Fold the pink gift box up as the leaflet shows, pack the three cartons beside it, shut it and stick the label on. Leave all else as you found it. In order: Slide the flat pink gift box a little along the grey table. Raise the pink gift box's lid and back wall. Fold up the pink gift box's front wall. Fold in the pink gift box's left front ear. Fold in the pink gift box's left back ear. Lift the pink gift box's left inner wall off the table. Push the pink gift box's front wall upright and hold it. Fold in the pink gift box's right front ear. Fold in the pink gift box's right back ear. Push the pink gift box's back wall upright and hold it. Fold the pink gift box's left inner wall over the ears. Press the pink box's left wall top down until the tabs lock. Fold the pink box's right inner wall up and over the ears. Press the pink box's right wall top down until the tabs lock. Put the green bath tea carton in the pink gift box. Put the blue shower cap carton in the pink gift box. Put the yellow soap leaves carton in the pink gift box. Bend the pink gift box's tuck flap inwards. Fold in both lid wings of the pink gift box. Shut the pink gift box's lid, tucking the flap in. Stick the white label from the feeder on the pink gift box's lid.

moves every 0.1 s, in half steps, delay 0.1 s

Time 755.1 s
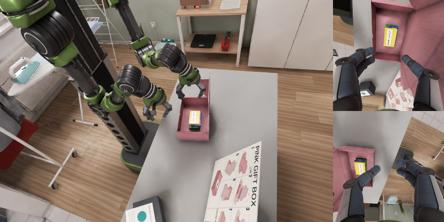C551 R465661375490599499401490490036t500473646i512526646m488526646e394661402 L501666401496600495599504487060t500539645i512462647m488462647e448651472

R509514496479460500500 L485444494479482518500t500499500i500501500m500502500
R510516494478452500500 L489440492475480523500t500497500i500502500
R511516492473442499500 L491434491469478524500t500499500i500501500m500501500
R512516490469436499500 L500434491463474528500t500497500i500502500m500502500
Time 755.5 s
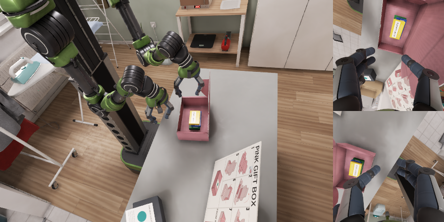C551 R467664373491599486406487468036t500473646i512526646m488526646e393661403 L499657399486597482599514496058t500538645i512463647m488463647e451649470

R512516490466432500500 L506436492458472528500t500499500
R514516491463430501500 L514444496457468530500t500497500i500502500m500502500
R511516492465428502500 L519450499457464530500t500499500i500501500
R511514492465428502500 L524456501460462533500t500498500i500502500m500502500
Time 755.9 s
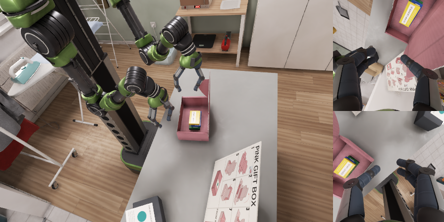C551 R469667370501594465425478438036t500473646i512526646m488526646e390661404 L500646396476587457595530507054t500536645i512464647m488465647e456648471

R511512492465428502500 L526460502461460536500t500499500
R511512492462430503500 L529466506461458540500t500497500i500502500m500502500
R510512494462430503500 L528470508463458544500t500499500m500502500
R507512495461430505500 L529472513466458548500t500497500i500502500m500503500
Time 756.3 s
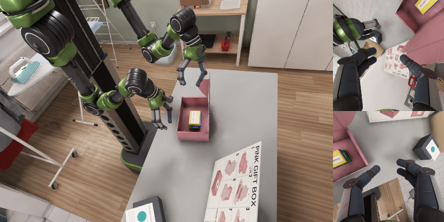C551 R472669368518585450456462419036t500473646i512526646m488526646e385660406 L504639396473568432584552519051t500534645i512466647m488466647e459649476

R507510495463430506500 L529472513468458549500t500499500m500502500
R507510495462430507500 L530474516470458552500i500502500
R509508496461430509500 L527478517471460555500t500499500i500502500m500501500
R509508496461430509500 L526482518473462556500i500502500
